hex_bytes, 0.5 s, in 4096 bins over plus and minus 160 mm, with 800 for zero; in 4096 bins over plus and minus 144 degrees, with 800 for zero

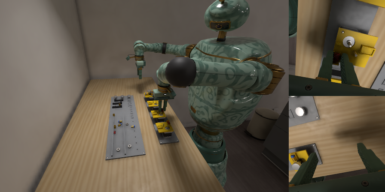R -33 349 1003, 1 100 0, -17 0 99, 78. L 110 432 660, 1 100 0, -98 1 -17, 16. Base. Camera 495, 1 47 88, 100 -1 0

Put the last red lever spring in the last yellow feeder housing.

8008008008008008004AA80581C71C8008007F6DAE800800800
